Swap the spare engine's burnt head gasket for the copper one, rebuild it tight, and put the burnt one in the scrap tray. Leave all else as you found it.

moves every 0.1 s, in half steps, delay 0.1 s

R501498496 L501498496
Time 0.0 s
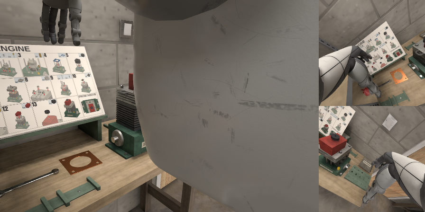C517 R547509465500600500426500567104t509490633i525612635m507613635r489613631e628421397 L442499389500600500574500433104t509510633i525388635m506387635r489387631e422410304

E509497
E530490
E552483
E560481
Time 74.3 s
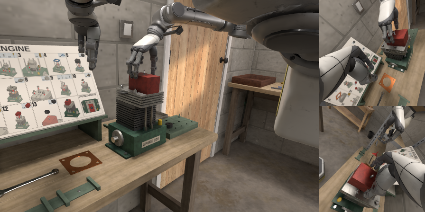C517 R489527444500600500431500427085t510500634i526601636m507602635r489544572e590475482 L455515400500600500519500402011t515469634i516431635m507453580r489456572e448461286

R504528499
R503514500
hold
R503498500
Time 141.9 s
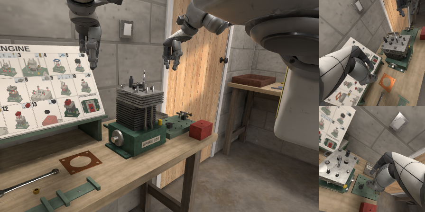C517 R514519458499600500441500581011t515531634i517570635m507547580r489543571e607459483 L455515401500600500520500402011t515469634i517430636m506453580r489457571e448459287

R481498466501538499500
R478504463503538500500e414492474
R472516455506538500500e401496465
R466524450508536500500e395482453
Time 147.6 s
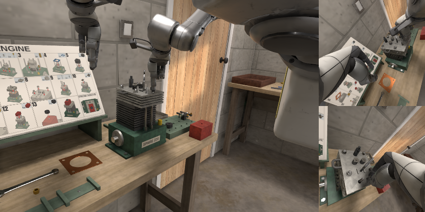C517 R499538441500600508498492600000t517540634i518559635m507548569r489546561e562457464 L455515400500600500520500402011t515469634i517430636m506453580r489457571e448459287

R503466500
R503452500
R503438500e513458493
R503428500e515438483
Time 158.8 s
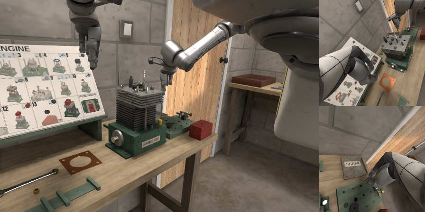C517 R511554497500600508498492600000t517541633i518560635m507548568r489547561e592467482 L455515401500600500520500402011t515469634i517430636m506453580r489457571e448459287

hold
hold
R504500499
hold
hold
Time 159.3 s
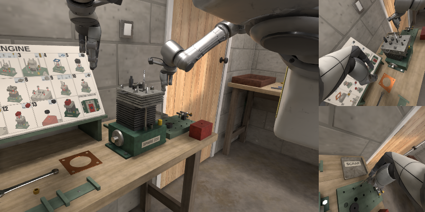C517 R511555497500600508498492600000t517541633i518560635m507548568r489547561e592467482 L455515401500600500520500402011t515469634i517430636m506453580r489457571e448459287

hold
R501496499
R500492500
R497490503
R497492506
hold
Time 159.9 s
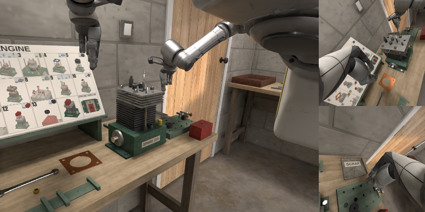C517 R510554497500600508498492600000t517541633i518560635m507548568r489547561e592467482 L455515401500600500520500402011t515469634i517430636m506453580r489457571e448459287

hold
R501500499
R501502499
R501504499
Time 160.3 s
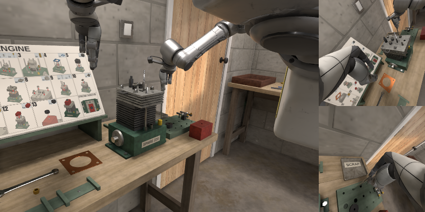C517 R510554498500600508498492600000t517541633i518560635m507548568r489547561e591467482 L455515401500600500520500402011t515469634i517430636m506453580r489457571e448459287

hold
hold
hold
hold
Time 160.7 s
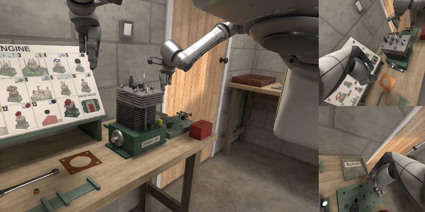C517 R510554498500600508498492600000t517541633i518560635m507548568r489547561e591468482 L455515401500600500520500402011t515469634i517430636m506453580r489457571e448459287

R503500500
R503502500
hold
hold
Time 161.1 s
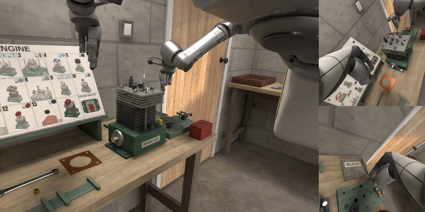C517 R510555498500600508498492600000t517541633i518560635m507548568r489547561e591468482 L455515401500600500520500402011t515469634i517430636m506453580r489457571e448459287

hold
hold
R501500499
hold
hold
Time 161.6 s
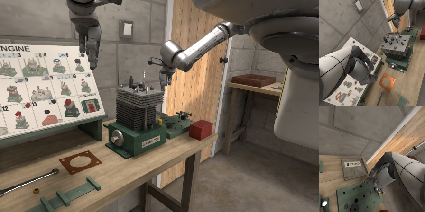C517 R510555498500600508498492600000t517541633i518560635m507548568r489547561e591468482 L455515401500600500520500402011t515469634i517430636m506453580r489457571e448459287

hold
R503504497
R503512497e490508498
R503516500e490508498
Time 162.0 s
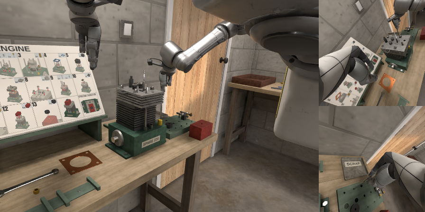C517 R510556497500600508498492600000t517541633i518560635m507548568r489547561e591469482 L455515401500600500520500402011t515469634i517430636m506453580r489457571e448459287

R501514501
R501512499
R501510499
R503506497
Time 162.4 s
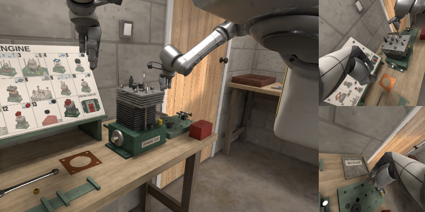C517 R510560498500600508498492600000t517541633i518560635m507548568r489547561e590470482 L455515401500600500520500402011t515469634i517430636m506453580r489457571e448459287

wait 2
R503498500
Rt502507498i501492497
Rt500502499i500497499
Rt500499500i500501500
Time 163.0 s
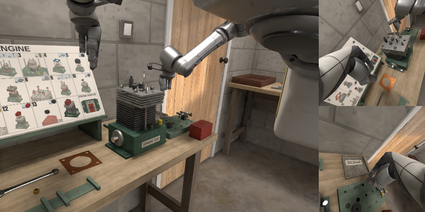C517 R510560498500600508498492600000t517541634i518560635m507548568r489547561e590471482 L455515401500600500520500402011t515469634i517430636m506453580r489457571e448459287

R501498499
Ri500501500
Rt500499500i500501500
Rt500497500i500503500
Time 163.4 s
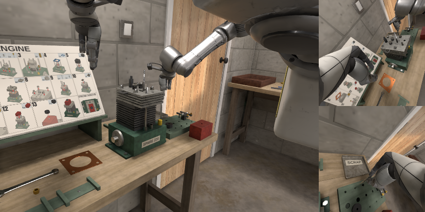C517 R510560498500600508498492600000t517539634i517561635m507548568r489547561e590471482 L455515401500600500520500402011t515469634i517430636m506453580r489457571e448459287

Rt499493500i499508500m500500502r500499503
Rt499491500i499510500m500497505r500499506
Rm500499507r500499506
Rm500500504r500499505
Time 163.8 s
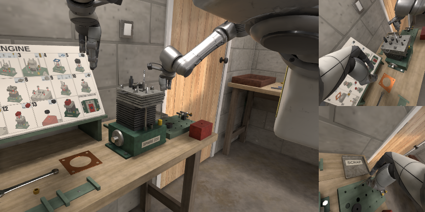C517 R510560497500600508498492600009t516532634i517569635m507547571r489546564e590471482 L455515401500600500520500402011t515469634i517430636m506453580r489457571e448459287

Rm500500502r500498504
Rm500500502r500498504
Rm500500502
R503498500500502500500m500500502
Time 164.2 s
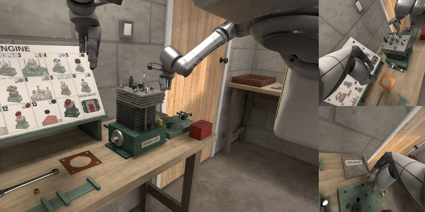C517 R510560497500600508498492600014t515529634i517573635m507546575r489544570e590471482 L455515401500600500520500402011t515469634i517430636m506453580r489457571e448459287

Rm500500502
R501496499500498500500m500500502
R501482499m499500502
R503462500m499500502
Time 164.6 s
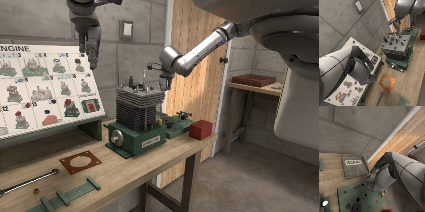C517 R510560498500600508498492600014t515529634i517573635m507546578r489543571e590471482 L455515401500600500520500402011t515469634i517430636m506453580r489457571e448459287

R503444500m500501502
R503432497i500499500e506460494
R505428490500492500500e514454495
R505430485499484499500t500505500i500494499m500500499r500500499e526458498
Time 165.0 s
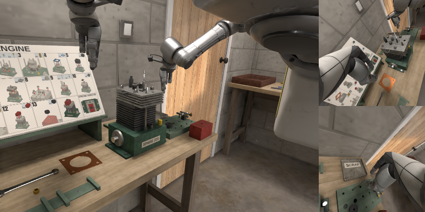C517 R510550497499600508498492600015t515529634i517572635m507547580r489543571e592465481 L455515401500600500520500402011t515469634i517430636m506453580r489457571e448459287

R506446483499474499500t500501501i499499500m499500500r500501500e528472501
R506464483499466499500t500502500i500498500e534482504
R508474482499462499500t500499500i500501500m500500501r500500501e537484504
R508474479496462498500i500501500
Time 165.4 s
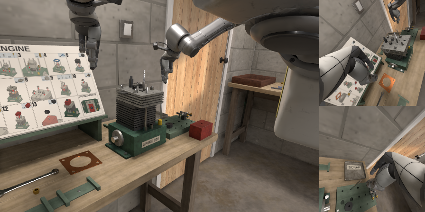C517 R511539494499600507480493598011t515531634i516570635m506547580r489544571e599457482 L455515400500600500520500402011t515469634i517430636m506453580r489457571e448459287

R508470476496464498500
R508468476497464500500
R508470476499462499500
R508472476499462499500
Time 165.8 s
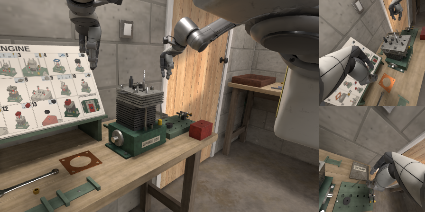C517 R512533489499600505454495589012t515531634i517571635m507547581r489544572e608454482 L455515401500600500520500402011t515469634i517430636m506453580r489457571e448459287

R508470476497462500500
R508470476497462500500e534482495
R506472475496462498500
R506472475496464498500
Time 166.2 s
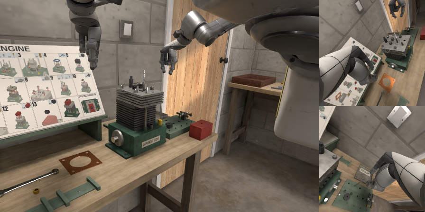C517 R513527484499600504429496570012t515530634i517571635m507547581r489544572e618449481 L455515401500600500520500402011t515469634i517430636m506453580r489457571e448459287

R504472475497464500500
R502476473497462500500
R502478473499462499500
R502480473499462499500
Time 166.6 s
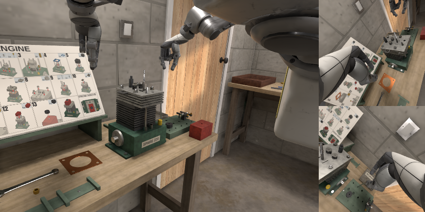C517 R513522479499600502414498551012t515530634i517571635m507547581r489544572e622448481 L455515401500600500520500402011t515469634i517430636m506453580r489457571e448459287

R499482473496462498500e503480492
R498482472496464498500
R497482467499464499500
R497482465500462500500
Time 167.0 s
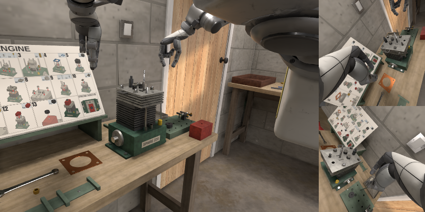C517 R513518473500600500403500526012t515530634i517571635m507547581r489544572e624444479 L455515401500600500520500402011t515469634i517430636m506453580r489457571e448459287

R494486464500462500500
R491488462500462500500
R490490460500462500500
R490492460500464500500e472492496
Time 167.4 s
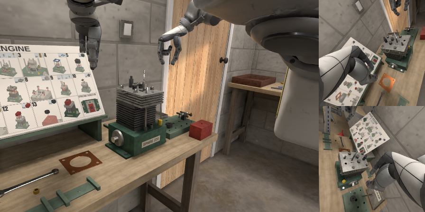C517 R511515466500600500400500498012t515530634i517571635m507547581r489544572e622441478 L455515401500600500520500402011t515469634i517430636m506453580r489457571e448459287

R487494460499464499500e466496499
R487498460499462499500e465506503
R486500459500462500500e463514505
R486500459500462500500e462520506
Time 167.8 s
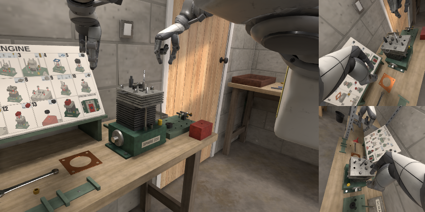C517 R508515458500600500404500471012t515530634i517571635m507547581r489544572e617440478 L455515401500600500520500402011t515469634i517430636m506453580r489457571e448459287

R486498459500462500500e460522507
R484498460499462501500e457526507
R484500463499462501500
R484504466500462500500
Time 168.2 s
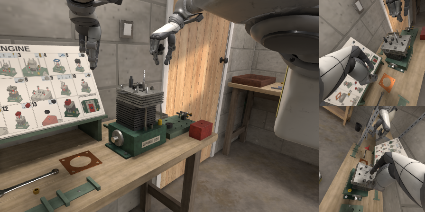C517 R505515449500600500416500445012t515530634i517571635m507547581r489544572e609444479 L455515401500600500520500402011t515469634i517430636m506453580r489457571e448459287

R477514464497462500500
R466528461494462503500
R457542463493464504500
R456548470493468507500e429562498
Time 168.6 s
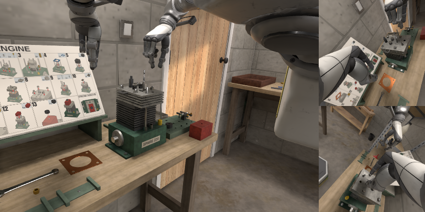C517 R499518441499600498435498424012t515530634i517571635m507547581r489544572e598452480 L455515401500600500520500402011t515469634i517430636m506453580r489457571e448459287

R464542479494476505500
R478528485496482504500
R490514493
hold
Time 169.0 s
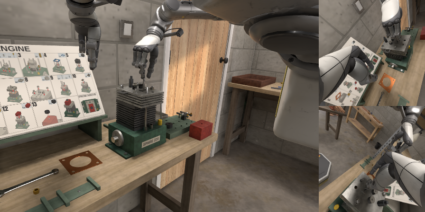C517 R491527436497600493451493413012t515530634i517571635m507547581r489544572e587463479 L455515401500600500520500402011t515469634i517430636m506453580r489457571e448459287

hold
hold
hold
R510516496
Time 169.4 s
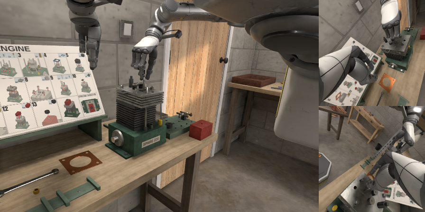C517 R490527436496600493452492413012t515530634i517571635m507547581r489544572e586464479 L455515400500600500520500402011t515469634i517430636m506453580r489457571e448459287

R514532492
R514536492
R510532496
R506526497e494514500
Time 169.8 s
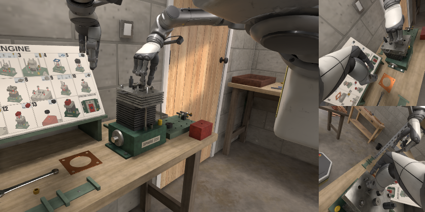C517 R492534435496600493452492413012t515530634i517571635m507547581r489544572e587466480 L455515401500600500520500402011t515469634i517430636m506453580r489457571e448459287

R504524499e494514500
Re494510500
R503504500
hold
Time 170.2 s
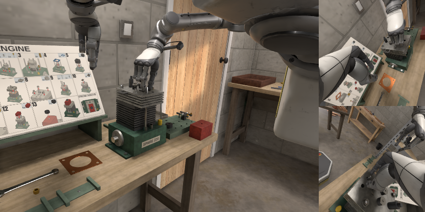C517 R492538435496600493452492413012t515530634i517571635m507547581r489544572e587468480 L455515401500600500520500402011t515469634i517430636m506453580r489457571e448459287

hold
R501498499500502500500t500501500i499499500
R501498499500504500500t501504500i500496500
R503498500500500500500
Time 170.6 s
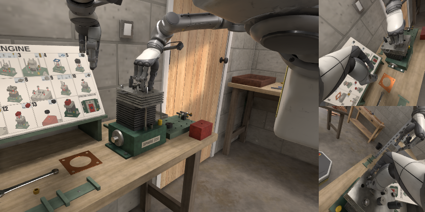C517 R492538435496600493451492413011t515531634i516570635m507547581r489544572e587468480 L455515401500600500520500402011t515469634i517430636m506453580r489457571e448459287

Rt501504500i501495500
Rt500503500i500496500
R503498497500502500500t500503500i500495500
R503498497500500500500t500503500i500495500
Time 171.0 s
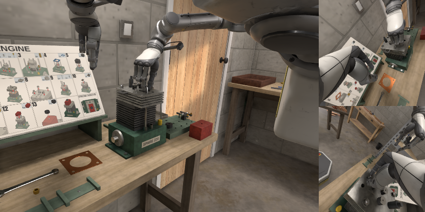C517 R492538435496600493451492413003t516536634i517564635m507547581r489544572e587468480 L455515401500600500520500402011t515469634i517430636m506453580r489457571e448459287

Rt501503500i501495500
R503498500500498500500t501503500i501495500
Rt500501500
Rt500503499i500496498m500500499r500500499
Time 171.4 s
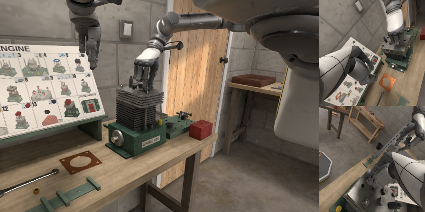C517 R493538435497600493452492413000t517538634i518560636m507547581r489544572e587468480 L455515401500600500520500402011t515469634i517430636m506453580r489457571e448459287

Rt501508497i501492496m500500497r500500497
Rt501511496i502490495m500500496r500500497
Rt501510497i502490497r500500497
Rt501510497m500500497r500500497
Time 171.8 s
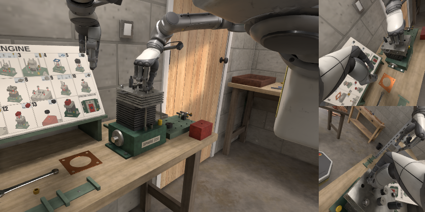C517 R492538435497600493452492413000t517539634i518559635m507547577r489544569e587469480 L455515401500600500520500402011t515469634i517430636m506453580r489457571e448459287

Rt500509497m500500497r500500497
Rt501509497i501490496m500500497r500500497
Rt501510497m500500497r500501497
hold
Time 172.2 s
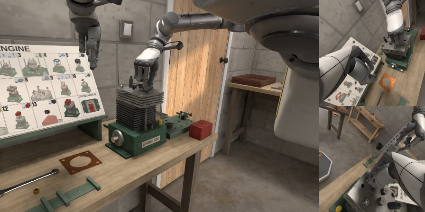C517 R492538435497600493452492413000t517539634i518558635m507547573r489544565e587469480 L455515401500600500520500402011t515469634i517430636m506453580r489457571e448459287

Rt501510497m500500497r500501497
hold
Rt501510497m500500497r500501498
hold
R503496500t501510497m500501498r500501499
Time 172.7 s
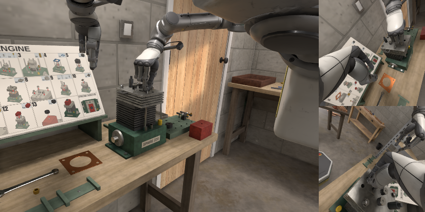C517 R492538435497600493452492413000t517539634i518558635m507547569r489545561e587469480 L455515401500600500520500402011t515469634i517430636m506453580r489457571e448459287

R503490500
R503482500
R503466497
R503452497e502478496
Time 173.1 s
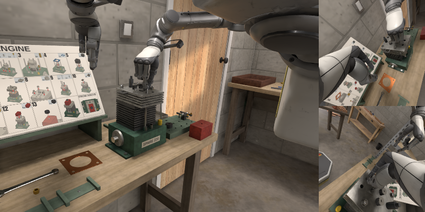C517 R492535435497600493452492413000t517539634i518558635m507548568r489546560e587468480 L455515401500600500520500402011t515469634i517430636m506453580r489457571e448459287

R503440500e503470494
R503430500e503470494
R503420500e502468493
R503416500e500466492
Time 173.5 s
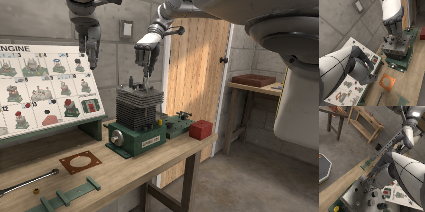C517 R493522435496600493452492413000t517539634i518558635m507548568r489546560e588462480 L455515401500600500520500402011t515469634i517430636m506453580r489457571e448459287

R503416500e502464490
R501418499e499468490
R503426497e499472490
R501434499e496476490
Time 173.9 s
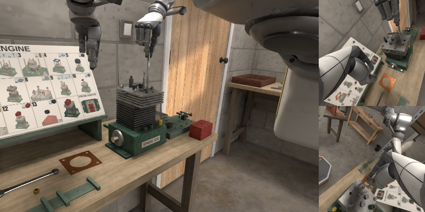C517 R492505435496600493452492413000t517539634i518558635m507548568r489546560e589453478 L455515401500600500520500402011t515469634i517430636m506453580r489457571e448459287

R503448500
R503460500
R504476502
R507488504
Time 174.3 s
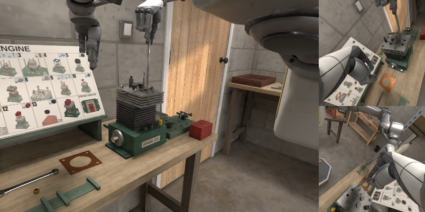C517 R492495435496600493452492413000t517539634i518558635m507548568r489546560e590449476 L455515401500600500520500402011t515469634i517430636m506453580r489457571e448459287

R511496509
R515498513
R522498520
R528498529
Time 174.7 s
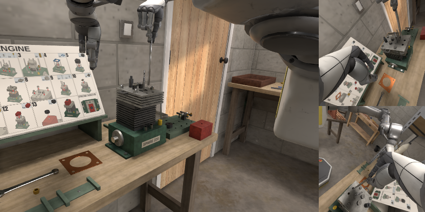C517 R494495437496600493452492413000t517539634i518558635m507548568r489546560e591449477 L455515401500600500520500402011t515469634i517430636m506453580r489457571e448459287

R531500539e525506509
R535498549e529508511
R537498556e529510511
R535498563e527514511
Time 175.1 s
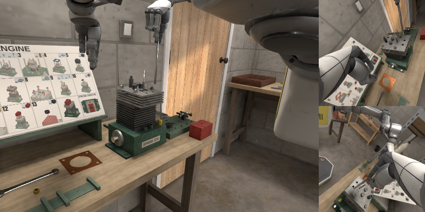C517 R501495446496600493452492413000t517539634i518558635m507548568r489546560e598450479 L455515401500600500520500402011t515469634i517430636m506453580r489457571e448459287

R531498570e520514509
R525498573e511514506
R516498575e500512503
R509500577e490514501
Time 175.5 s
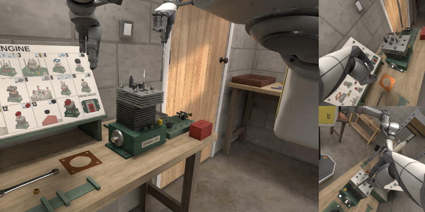C517 R506495461496600493452492413000t517539634i518558635m507548568r489546560e604452481 L455515401500600500520500402011t515469634i517430636m506453580r489457571e448459287

R501504574e476516501
R494512569e463518499
R490522562e462522498
R487534553e459526497
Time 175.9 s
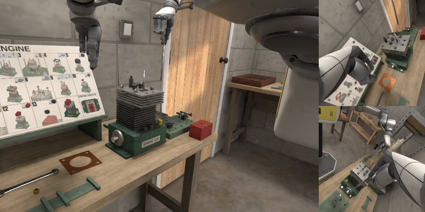C517 R506496477496600492452492413000t517539634i518558635m507548568r489546560e601455481 L455515401500600500520500402011t515469634i517430636m506453580r489457571e448459287

R487544545e462530498
R488554536e463534499
R489564527e472538499
R492570518501500501500e479538501
